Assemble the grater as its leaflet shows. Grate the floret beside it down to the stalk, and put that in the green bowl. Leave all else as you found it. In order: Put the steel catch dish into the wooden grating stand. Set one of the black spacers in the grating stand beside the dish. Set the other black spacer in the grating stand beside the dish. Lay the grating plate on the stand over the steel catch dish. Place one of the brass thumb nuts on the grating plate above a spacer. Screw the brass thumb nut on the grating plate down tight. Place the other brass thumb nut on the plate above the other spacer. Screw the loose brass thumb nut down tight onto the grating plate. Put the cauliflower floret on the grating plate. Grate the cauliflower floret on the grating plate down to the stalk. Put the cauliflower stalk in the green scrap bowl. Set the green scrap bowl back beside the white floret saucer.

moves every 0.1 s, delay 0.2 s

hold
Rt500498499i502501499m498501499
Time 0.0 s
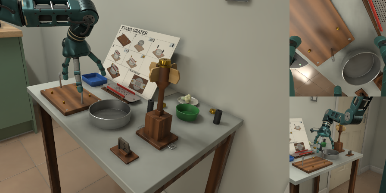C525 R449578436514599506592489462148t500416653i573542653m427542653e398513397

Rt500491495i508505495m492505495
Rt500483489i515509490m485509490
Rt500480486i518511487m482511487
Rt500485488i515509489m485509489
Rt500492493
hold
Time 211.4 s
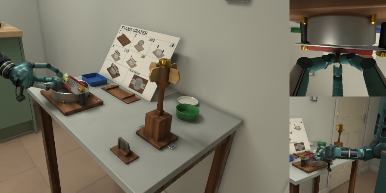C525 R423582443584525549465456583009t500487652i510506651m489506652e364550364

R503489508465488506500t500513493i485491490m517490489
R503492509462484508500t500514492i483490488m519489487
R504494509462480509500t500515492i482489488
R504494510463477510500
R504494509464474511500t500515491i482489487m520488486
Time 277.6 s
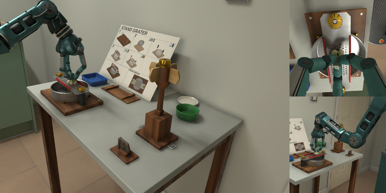C525 R435580446499600501401500483007t500488651i509505650m489506650e382544391

R478501523t499517490i482487487m523480481
R480501521t499519489i480486485m526478478
Rt499521488i480486485m526478477
R501501500t499518489i482487487m523479479
R512502487t499519489i480486485m526478477
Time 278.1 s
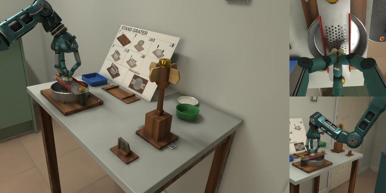C525 R427580454500600500401500483007t500488650i509505650m489506652e380543396

R520502477t499521487i480486484m525479478
R522501476t499519489i482487487m522480481
R519501480t499520488i481486486m523479480
R509502490t499521487i479486484m525479478
R498501502t499519489i482487487m523480481
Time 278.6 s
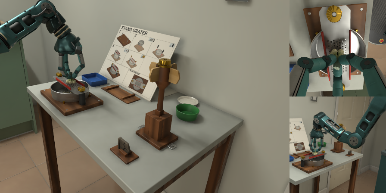C525 R434580447500600500401500483007t500488651i509505650m489506651e382544393

R487500514t499514493i487490492m517483487
R480499522t499514492i487490491m517483486
R478500523t499515492i486490491m519481484
R480502520t499517491i484488489m522480481
Rt499519489i481487487m524479479
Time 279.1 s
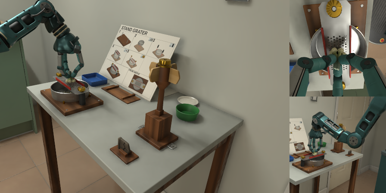C525 R429580452500600500401500483007t500488651i509505650m489507652e381543395

R501502499t499520488i481487486m525479478
R512503487t499519489i481487486m525479478
R520503478t499519488i481487486m523479479
R522501477t499517490i484489489m520481483
R520502479t499519489i482487487m522480482
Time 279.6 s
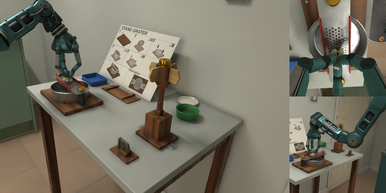C525 R430580452500600500401500483007t500488651i509505650m489506651e381543395

Rt499521487i480486484m525479478
R499501500t499519489i482487487m522480482
R488502512t499521487i479486484m524479479
R479502521t499521487i479486484m525479478
R478501524t499518489i482488487m523480481
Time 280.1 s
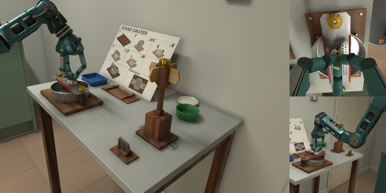C525 R434580447500600500401500483007t500488651i509505650m489506651e382544392

R480501521t499518489i481487486m524479478
Rt499519489i480486485m526478477
R502501499t499518490i482488488m523479480
R512501487t499520488i481487486m525479478
R520502478t499521487i480486485m526478477
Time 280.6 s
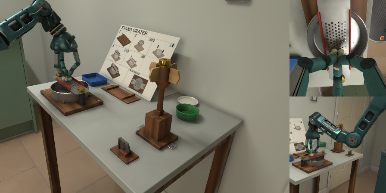C525 R427580454500600500401500483007t500488650i509505649m489506651e380543396

R523501477t499519489i482488487m523480480
R520501479t499520488i481487486m523480481
Rt499521487i479486484m524479479
R499501501t499516491i486490490m518482486
R488501513t499517490i485489489m519481484
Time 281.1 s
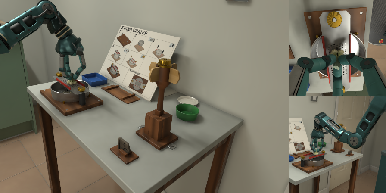C525 R436580445500600500401500483007t500488651i509505650m489506651e383544391

R479502522t499519489i482488487m523480481
R477500524t499521487i479486485m526478477
R481496521t499519489i482488487m523479480
R488495514t499520488i481487486m524479478
Rt499518490i484489489m522480481
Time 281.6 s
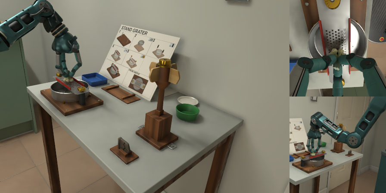C525 R427579454500600500401500483007t500488651i509505650m489506651e380543396

R499498501t499514492i488491492m518482485
Rt499514492i488491492m518482485
Rt499514492i488491492m517482485
Rt499514492i488491492m517482485
R501500499t499514492i488491492m517482485
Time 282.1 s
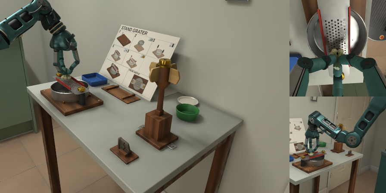C525 R426578455500600500401500483007t500488651i509505650m489506651e380542397

R505503495t499514492i488491492m518482485
R511506489t499515492i488491492m518482485
R517506481t499515492i487491492m518482485
R521503476t499515492i487491492m518482485
R520501478t499516491i486490491m519481485
